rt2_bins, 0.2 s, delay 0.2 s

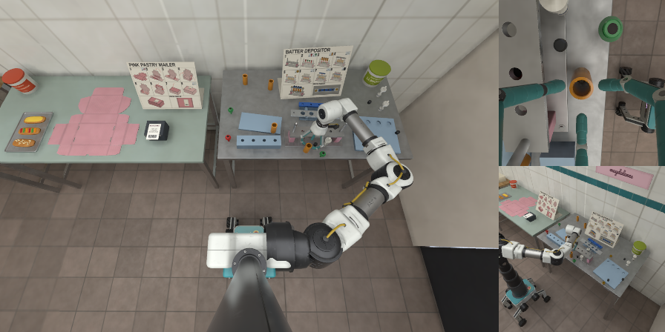R 563 -353 100, 0 0 -100, -87 49 0, 49, tips 0 -31 199, 27 15 200, -27 15 200. Base. Head 0 69. Camera 37 -10 1096, 36 0 -93, 0 -100 -1

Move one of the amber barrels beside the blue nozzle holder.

0 128 128 120 128 128 128 183 128 128 128 128 128 128 128 128 128 128 128 128 128 128
